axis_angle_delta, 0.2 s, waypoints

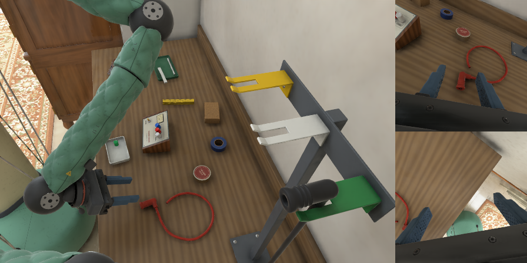R 873 -146 174, 0 -1 -100, 0 -100 1, 110. L 692 96 92, 50 70 -52, 83 -55 6, 54. Camera 1024 -144 783, -31 57 -76, 87 50 2

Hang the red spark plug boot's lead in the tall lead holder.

right position: 0.0 0.1 0.0; rotation: 0.76 -0.47 -0.45 0.1
left position: -0.1 -1.7 -1.5; rotation: 0.72 0.52 -0.47 3.3
